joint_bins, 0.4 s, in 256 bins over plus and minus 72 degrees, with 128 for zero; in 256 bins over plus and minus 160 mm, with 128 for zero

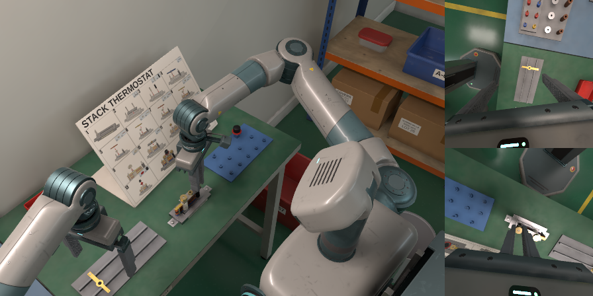R joints 103 23 -92 114 -78 88 -113, 498 -38 73, 0 0 -100, -40 92 0, 18. L joints 118 61 -91 128 116 -99 5, 425 298 171, 0 0 -100, 90 43 0, 128. Torso joints 554. Base. Camera -79 407 1026, 49 -46 -74, -69 -72 -1

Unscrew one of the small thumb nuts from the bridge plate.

125 128 132 129 126 131 74 19 128 128 128 128 128 128 128 255 128 128 128 128
